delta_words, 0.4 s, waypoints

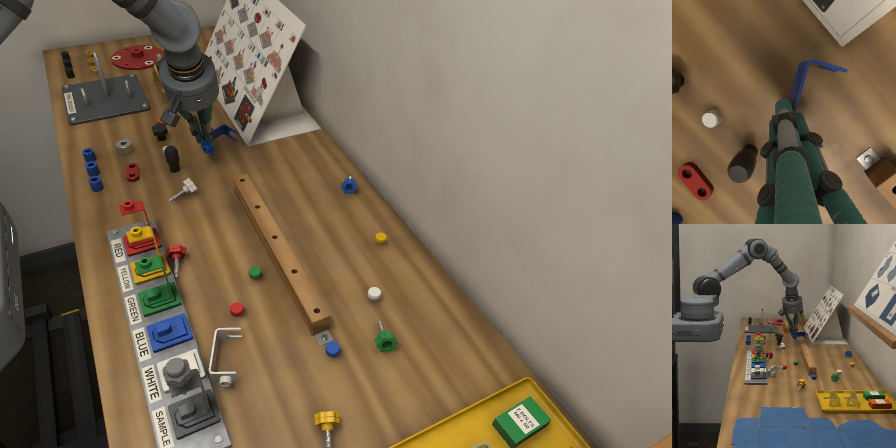R -261 610 909, -3 95 32, 90 -11 42, 7. Base. Camera 672, 3 69 73, 100 -4 0

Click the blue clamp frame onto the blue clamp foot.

R right 19 up 36 near 58 tipnear 1 cw 23 tipleft 32 close 7
